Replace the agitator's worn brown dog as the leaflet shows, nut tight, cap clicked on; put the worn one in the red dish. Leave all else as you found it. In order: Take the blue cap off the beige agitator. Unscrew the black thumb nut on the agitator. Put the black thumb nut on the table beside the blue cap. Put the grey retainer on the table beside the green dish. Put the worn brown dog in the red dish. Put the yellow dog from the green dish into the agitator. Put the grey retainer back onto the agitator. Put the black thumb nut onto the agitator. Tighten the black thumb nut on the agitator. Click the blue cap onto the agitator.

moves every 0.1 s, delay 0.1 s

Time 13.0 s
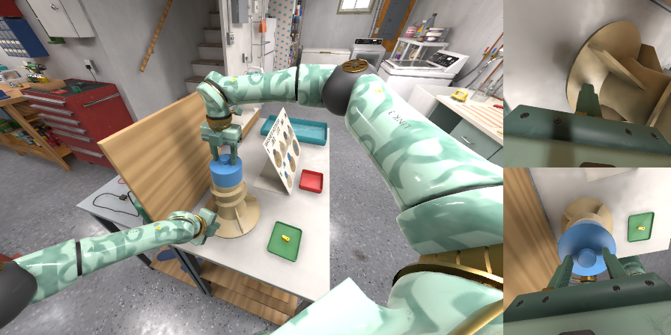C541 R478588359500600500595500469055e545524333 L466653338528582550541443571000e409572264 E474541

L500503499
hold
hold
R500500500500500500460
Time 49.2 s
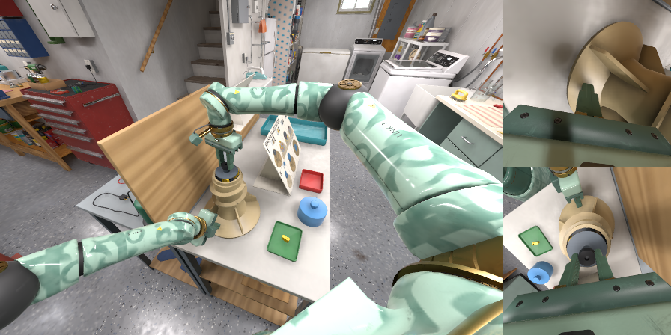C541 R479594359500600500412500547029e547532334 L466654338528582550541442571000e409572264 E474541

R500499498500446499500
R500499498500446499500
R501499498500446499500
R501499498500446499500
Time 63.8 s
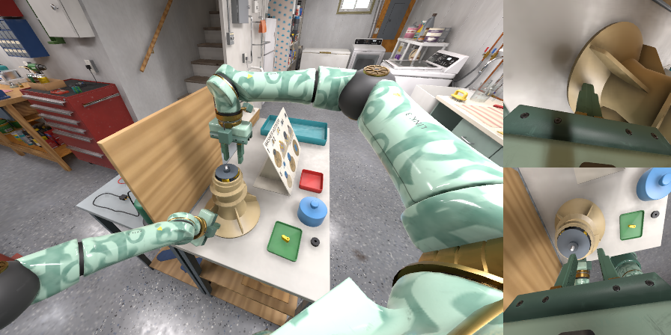C541 R484584356500600499594499466038e555526334 L466654338528582550541442571000e409572264 E474541

R486515508
R495515504
R499511502
hold
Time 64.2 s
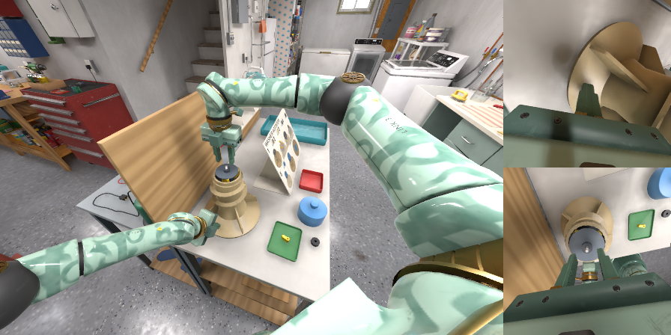C541 R478588359500600500594500466038e546529334 L466654338528582550541442571000e409572264 E474541

R501502500
hold
hold
R500500500
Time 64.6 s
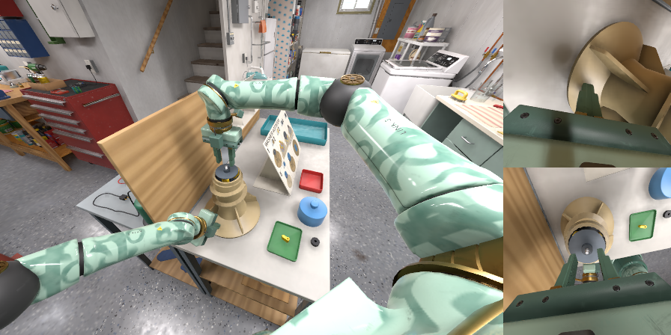C541 R479590359500600500594500466038e547530334 L466654338528582550541442571000e409572264 E474541

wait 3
R500506500
R500511500
R500509500
R500504500
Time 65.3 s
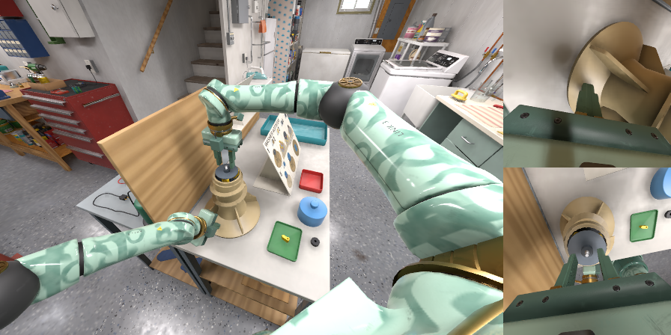C541 R479593359500600500594500466038e546531334 L466654338528582550541442571000e409572264 E474541

R500505499
R500509499
R500511500
R500509500
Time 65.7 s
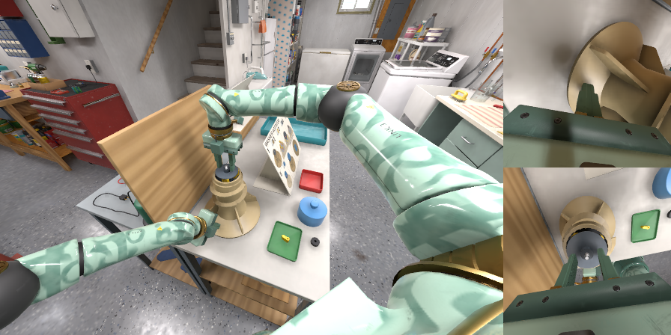C541 R478596359500600500594500466038e546532334 L466654338528582550541442571000e409572264 E474541

R500506500
R500504500
hold
hold
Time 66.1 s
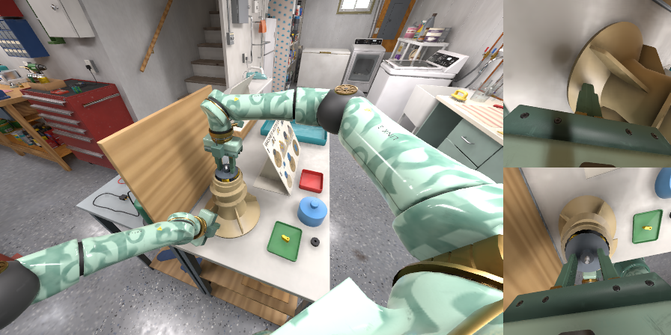C541 R478598359500600500594500466038e546534335 L466654338528582550541442571000e409572264 E474541

hold
R500500500500500500462
hold
hold
hold
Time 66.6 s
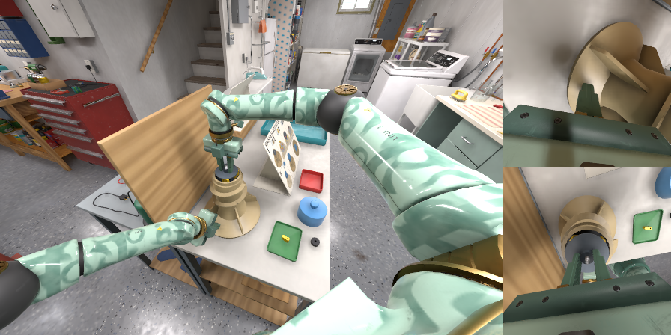C541 R478598359500600500594500466023e546534335 L466654338528582550541442571000e409572264 E474541

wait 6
R500495500
R501489500
R500482499
R501476499
R507471500
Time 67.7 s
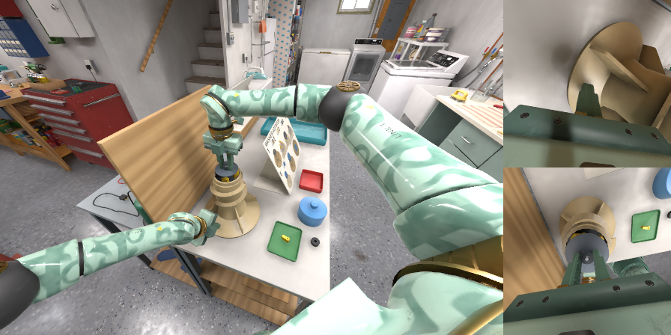C541 R479594359500600500594500466023e547532334 L466654338528582550541442571000e409572264 E474541

R516469500
R531471500
R544478500
R553492500
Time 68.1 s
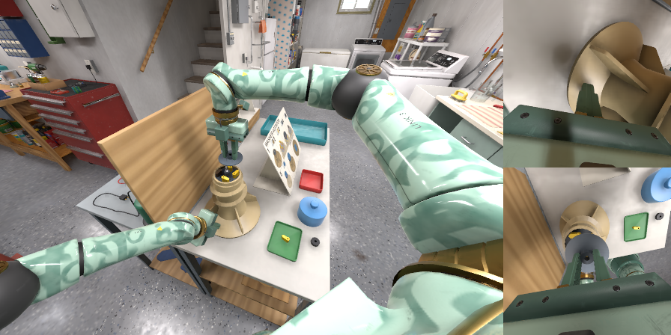C541 R485582359500600501594501466023e554525334 L466654338528582550541442571000e409572264 E474541

R556507500
R553524500
R548538500
R541550500
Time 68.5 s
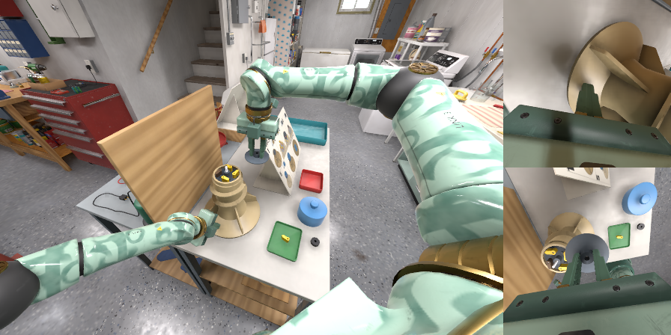C541 R504582359499600501594501466023e574526331 L466654338528582550541442571000e409572264 E474541

R533556500
R525560499
R519561500
R514561500
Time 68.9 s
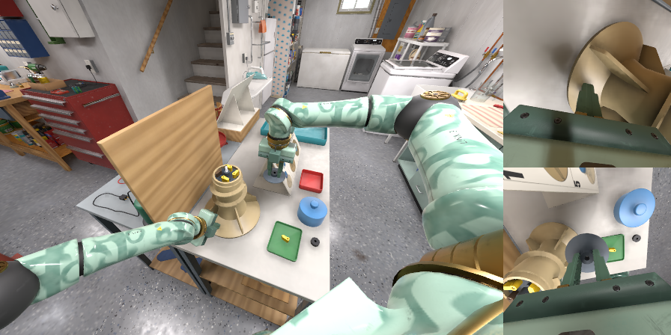C541 R522607359500600500594500466023e586537329 L466654338528582550541442571000e409572264 E474541

R511559500
R507554500
R504550500
R502545500
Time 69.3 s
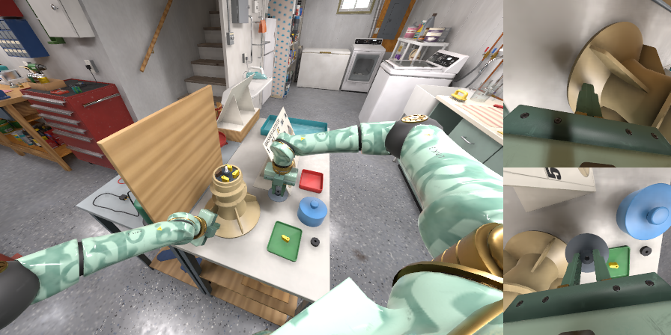C541 R527632359500600500594500466023e586548329 L466654338528582550541442571000e409572264 E474541

R501540500
R501534500
R500530500
R500524500
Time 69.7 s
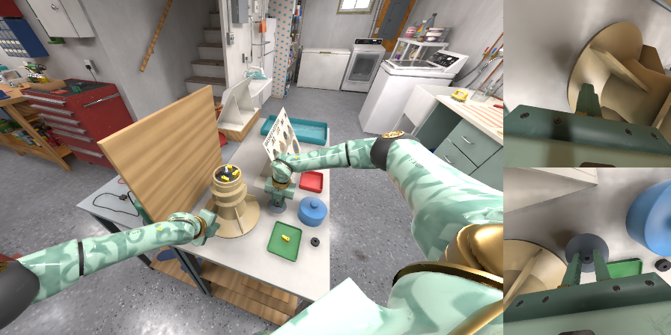C541 R527647359500600500594500466023e582557329 L466654338528582550541442571000e409572264 E474541

R500519500
R500513500
R500508500
R499504500
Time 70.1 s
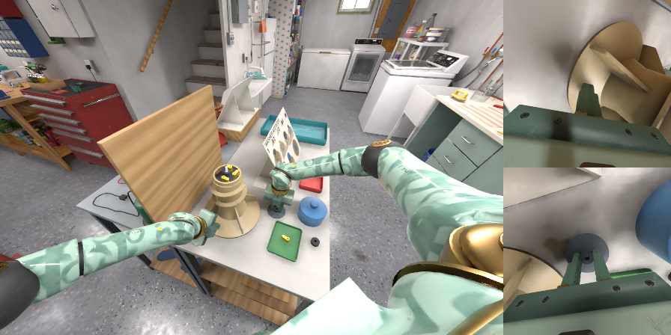C541 R528658359500600500594500466023e579562329 L466654338528582550541442571000e409572264 E474541

hold
hold
R500504500500500500510
R500504500500500500509
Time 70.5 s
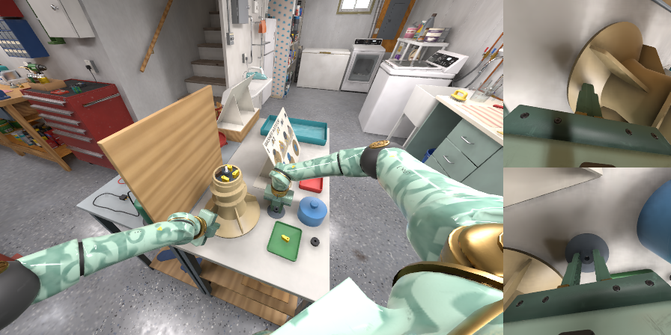C540 R527658360500600500594500466025e579562329 L466654339528582551541442571000e409572265 E474541

R501502499
R501497499
R501489500
R499474500
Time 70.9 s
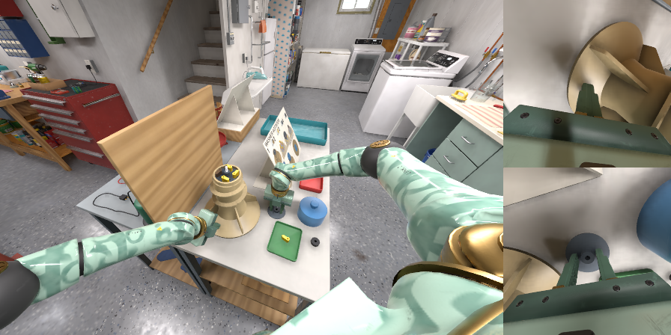C541 R527657359500600500594500466033e579562329 L466654338528582550541442571000e409572264 E474541

R498460500500501500500
R496446500500502500500
R494439500500502500500
R489434499499503500500
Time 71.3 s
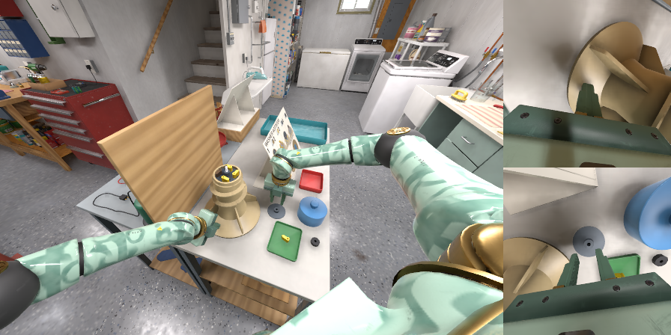C541 R526639359500600501593501464032e584554329 L466654338528582550541442571000e409572264 E474541

R484434499499504499500
R478435499499504499500
R472437499499504500500
R465440500500504500500
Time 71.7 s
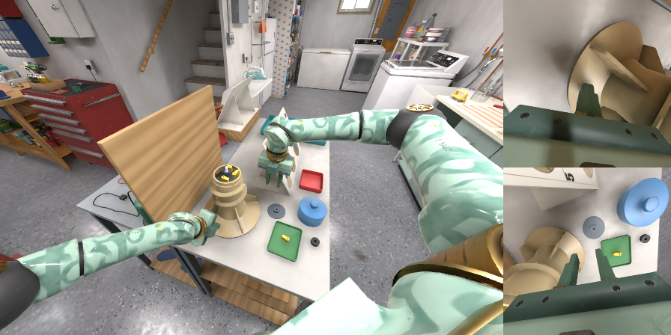C540 R519612359500600500591500459032e584541330 L466654339528582551541442571000e409572264 E474541

R459444500500505500500
R453451499499504500500
R447458499499504500500
R442468499500504500500
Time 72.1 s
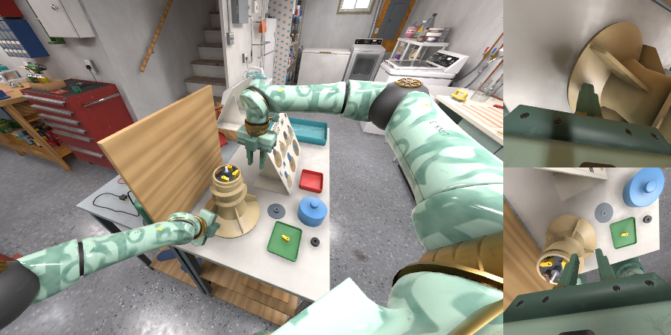C541 R501590359500600500589500454032e572531333 L466654339528582550541442571000e409572264 E474541

R440477499500504500500
R444490499
R452503499501502500500
R467515500
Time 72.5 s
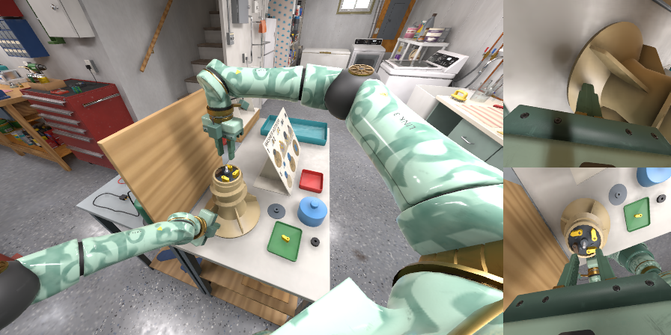C541 R480582358500600499586499450032e548526333 L466654338528582550541442571000e409572264 E474541

R481521500
R492520501
R498514501
R500507500
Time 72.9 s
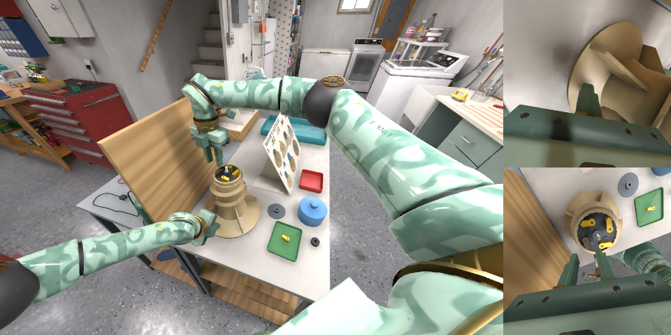C541 R470589358501600500586500449032e538530332 L466654338528582550541442571000e409572264 E474541

hold
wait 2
R501501500
hold
hold
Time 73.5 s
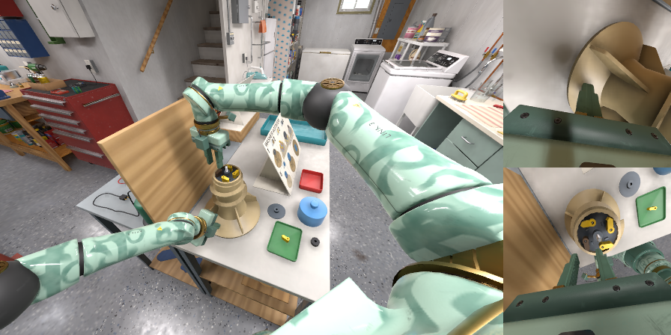C541 R470591358500600500586500449032e538531333 L466654338528582550541442571000e409572264 E474541

hold
R500499500500501500489
hold
R500500500500500500500
hold
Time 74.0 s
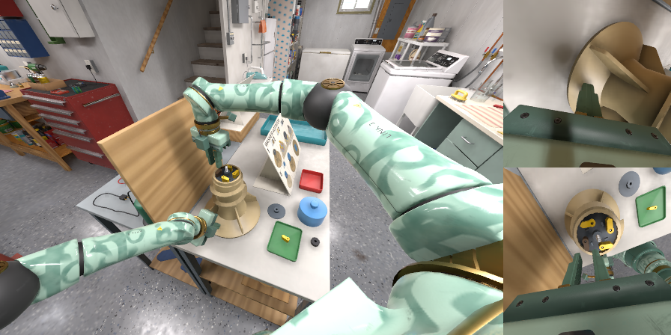C541 R470591358500600500585500448021e538531333 L466654338528582550541442571000e409572264 E474541

R500503500
R500508500
R501512500
R501513500
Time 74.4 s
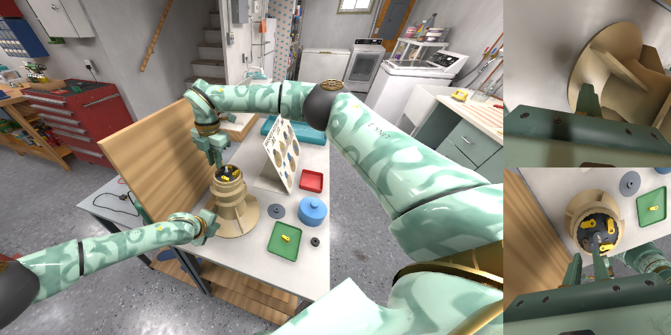C541 R470593358500600500586500448021e538532333 L466654338528582550541442571000e409572264 E474541

R500512500
R500512500
R500511500
R500509501
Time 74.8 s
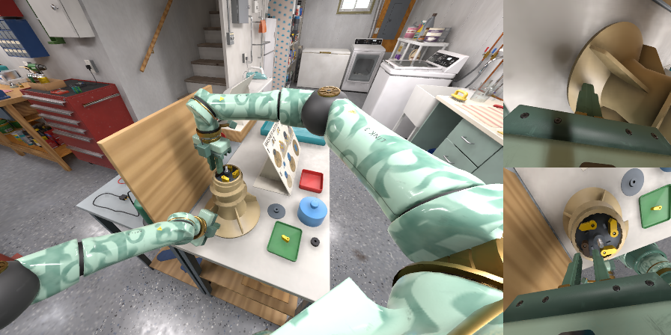C541 R470598358500600500586500448021e538535333 L466654338528582550541442571000e409572264 E474541

R500506500
R500504500
R500502500
R500501500
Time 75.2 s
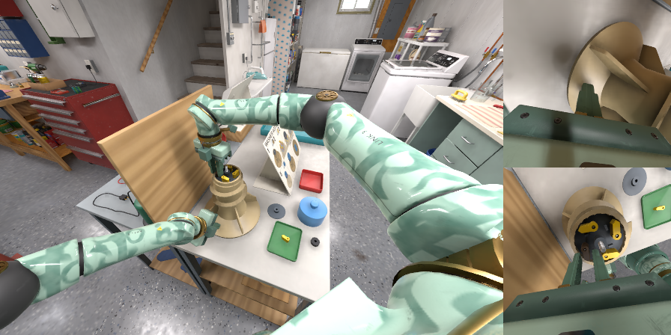C541 R470601358500600500586500448021e538537333 L466654338528582550541442571000e409572264 E474541

hold
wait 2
R500500500500500500479
hold
hold
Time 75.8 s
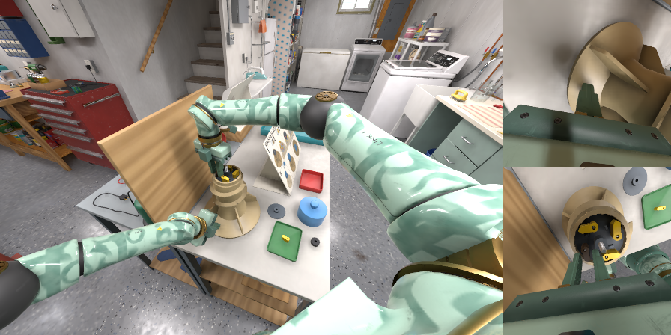C541 R470601358500600500586500448015e538537333 L466654338528582550541442571000e409572264 E474541

hold
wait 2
R500494500
R500488499
R500482499
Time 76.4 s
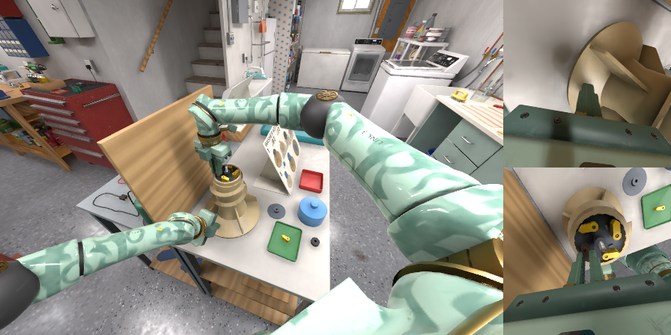C541 R470600358500600500586500448010e538536333 L466654338528582550541442571000e409572264 E474541

R501477500
R504468501500502500500
R508462503500505500500
R518464506501507500500
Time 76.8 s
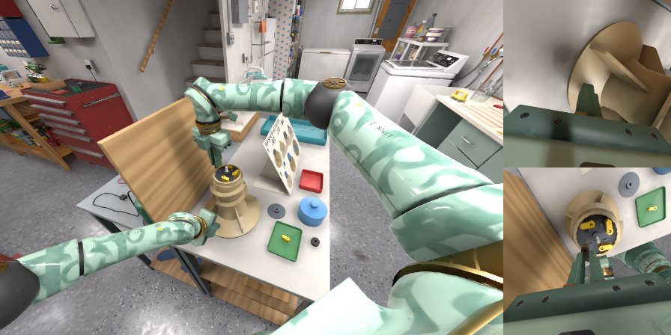C541 R471589359500600501585500447010e539531333 L466654338528582550541442571000e409572264 E474541

R529472509501508500500
R543484514502510500500
R553495517502512499500
R558505519502515500500
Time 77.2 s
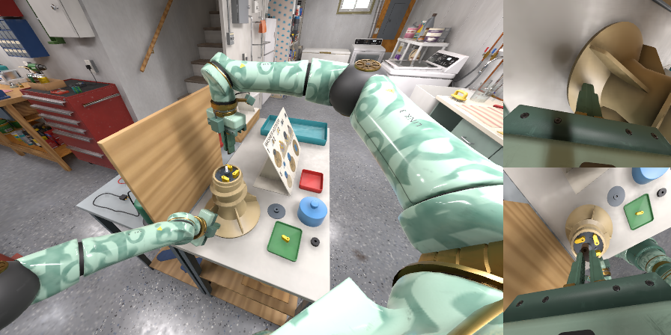C541 R482579362500600503578502438010e550524333 L466654339528582550541442571000e409572264 E474541

R559513519502516500500
R559520519503517500500
R558523519504518500500
R556526519504519500500
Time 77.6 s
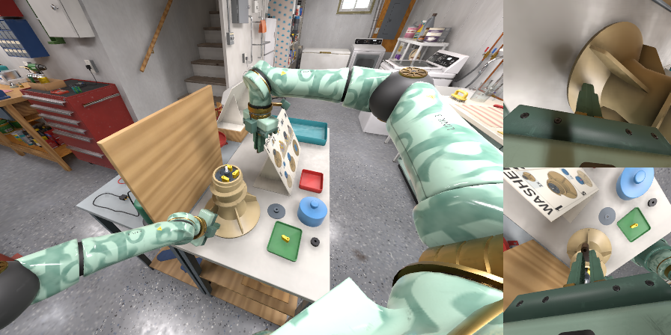C541 R509585372501600507560506420010e570526332 L466654338528582550541442571000e409572264 E474541

R555528519504519501500
R553530519504519501500
R553531519504519502500
R552534518504519502500
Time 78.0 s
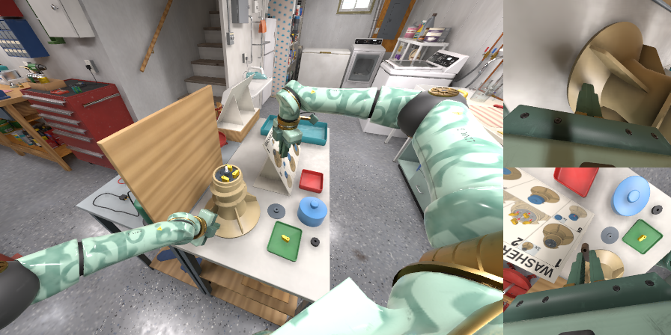C541 R532597380502599512535511407010e586534328 L466654338528582550541442571000e409572264 E474541

R550535518504518502500
R549537518504517502500
R548539519504516502500
R545541518504515502500
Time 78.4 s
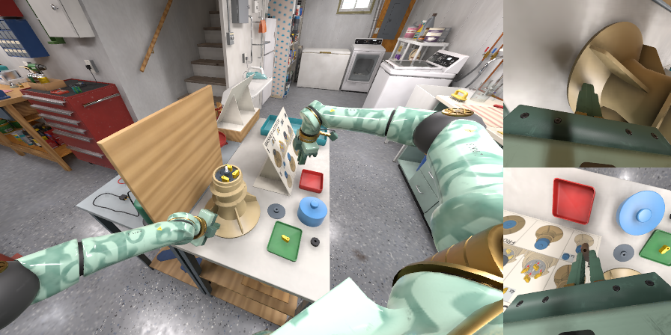C541 R551610387502599516512516402010e596541324 L466654338528582550541442571000e409572264 E474541

R542542518504514502500
R535542516504511502500
R527541515503509501500
R516535512502506501500
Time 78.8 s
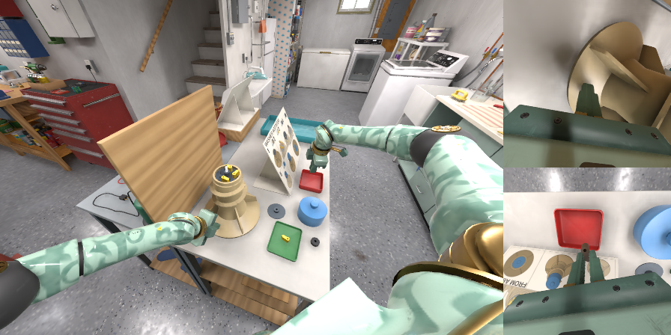C541 R570630395503598520490521403010e598549322 L466654338528582550541442571000e409572264 E474541

R508529509502503501500
R503520505
R500512503501500500500
R499506502
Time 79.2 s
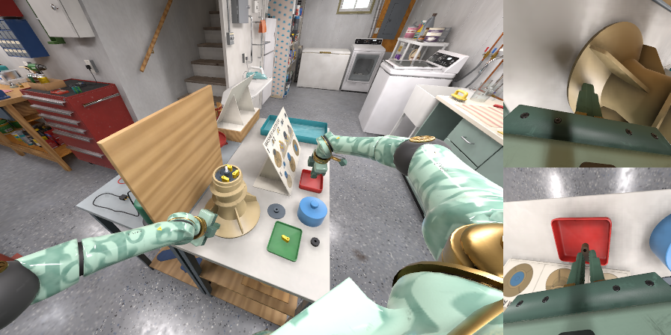C541 R574641398503598522486522404010e593556324 L466654338528582550541442571000e409572264 E474541

hold
hold
hold
R500505503
R500510506
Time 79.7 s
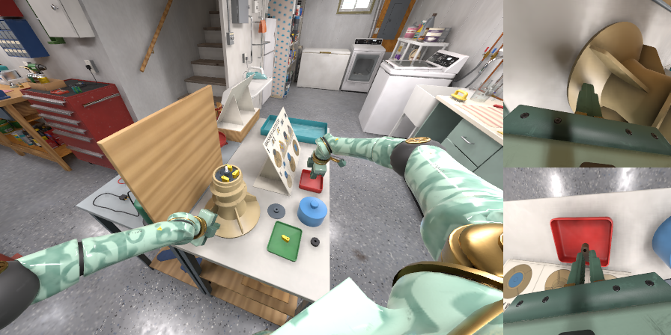C541 R574643398503597522486523404010e592557324 L466654338528582550541442571000e409572264 E474541

R500513505
R500513502
R501513500
R500513500
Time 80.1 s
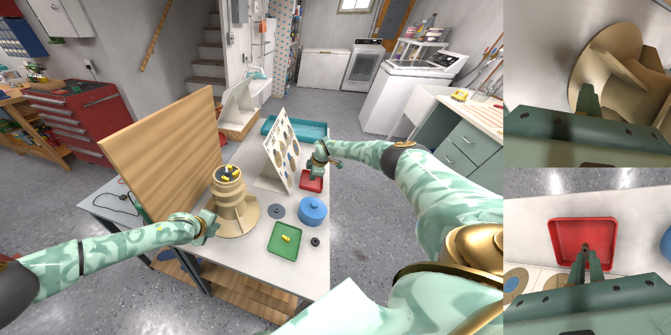C541 R574648400503597522486522404010e588561325 L466654338528582550541442571000e409572264 E474541

R500513500
R500512500
R500510500
R500508500
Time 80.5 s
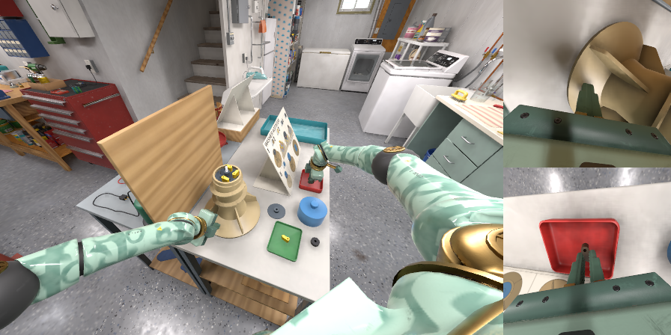C541 R574653400503597522486522404010e585565326 L466654338528582550541442571000e409572264 E474541

R499506500
R500503500
hold
hold
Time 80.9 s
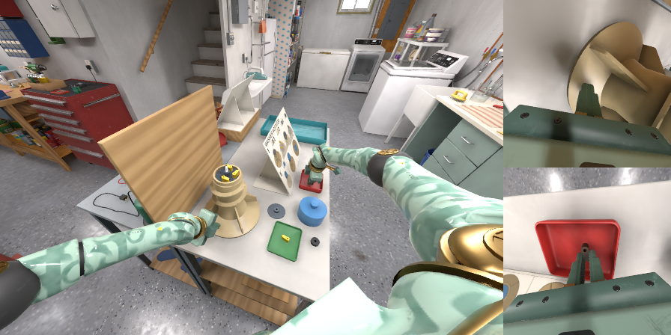C540 R574655400504597522486523404010e583566326 L466654339528582551541442571000e409572265 E474541

R500503500500500500520
hold
hold
R500500500500500501500
R499497499
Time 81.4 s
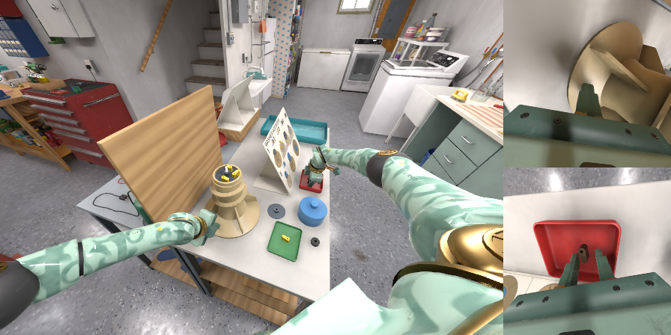C541 R574656400504597522486523404030e583566326 L466654338528582550541442571000e409572264 E474541

R499492498
R500483496
R500474494
R496467488499502500500
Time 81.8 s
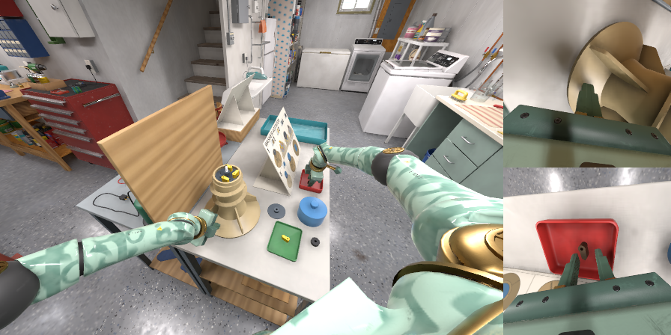C541 R574654400503597522486523404030e586564325 L466654338528582550541442571000e409572264 E474541

R491464479498504501500
R484466468497505502500
R477472458496507502500
R471478450495509502500
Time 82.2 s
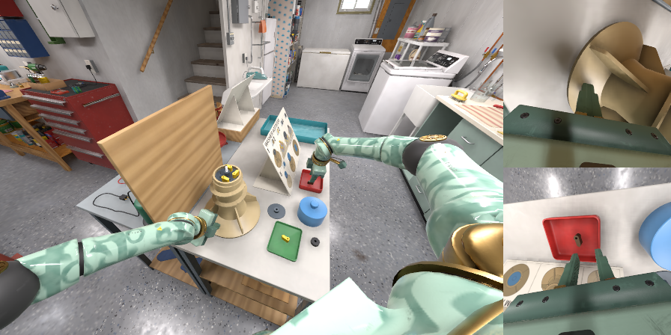C541 R570638391503598521481521404030e598553321 L466654338528582550541442571000e409572264 E474541

R467485447495510502500
R466491445494510503500
R466496445494511503500
R466500445493511502500
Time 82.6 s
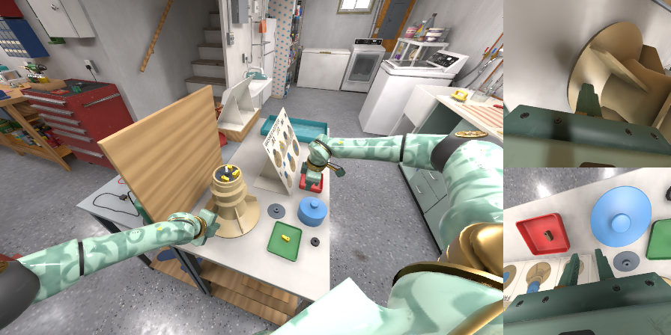C540 R558631370502599515468515406030e606549316 L466654339528582550541442571000e409572264 E474541

R465504445493511502500
R465508445494510502500
R466512447495510502500e487507509
R469515452495509501500
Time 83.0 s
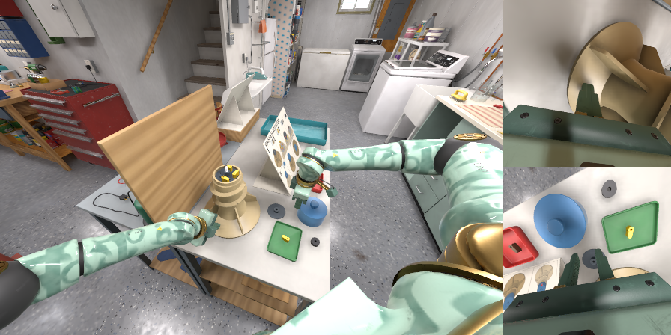C541 R544632347501600507453506412030e605551316 L466654338528582550541442571000e409572264 E474541

R473518458496507501500
R480522468496504501500
R487524480497503501500
R493521490
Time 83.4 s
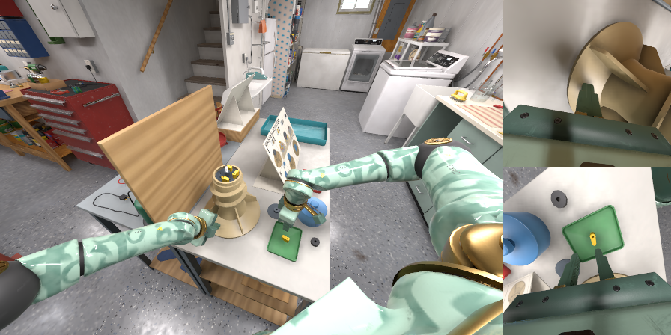C541 R533640330500600501444501417030e598556320 L466654338528582550541442571000e409572264 E474541

R498515496
R500508499
R500503500
hold
